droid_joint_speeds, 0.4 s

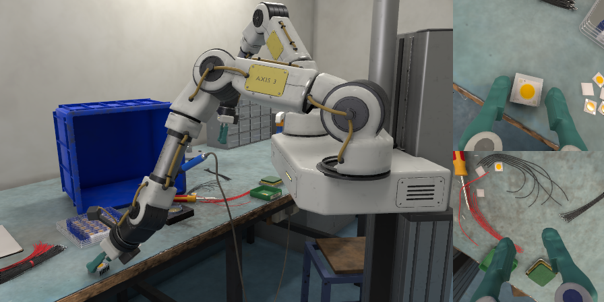R joints 65 32 3 105 13 40 -82, 282 -541 188, 17 3 -98, 17 -99 0, 30. L joints -30 70 -22 94 -29 -35 37, 575 42 31, 65 -31 -70, -43 -90 0, 39. Torso joints 687. Camera 313 835 465, -3 -97 -23, -100 4 -2

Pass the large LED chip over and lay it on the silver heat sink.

[0.00, 0.00, 0.00, 0.00, 0.00, 0.00, 0.00, 0.58, -0.02, -0.22, -0.02, 0.24, -0.05, -0.02, -0.01, 0.46, 0.000]
